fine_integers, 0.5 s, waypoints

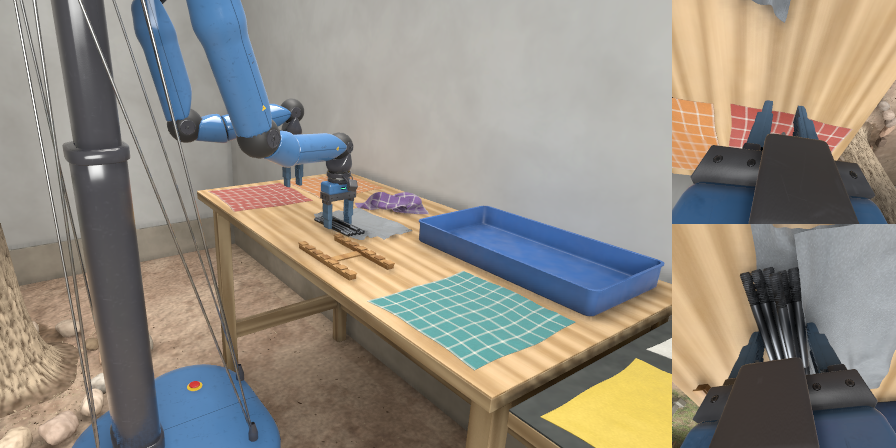R 487 -58 16, 0 0 -100, 100 4 0, 61. L 458 162 91, 1 1 -100, -100 0 -1, 31. Base. Camera -265 -1200 478, 52 79 -32, 84 -54 1
48667,-5834,1590,-21692,-22663,-12,6087,45759,16221,9129,-22116,22176,25,3132,0,0,0

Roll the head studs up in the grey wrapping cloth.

48150,-4908,1309,-21705,-22626,41,5868,45805,16213,9111,-22118,22179,33,3132,12,8,-1
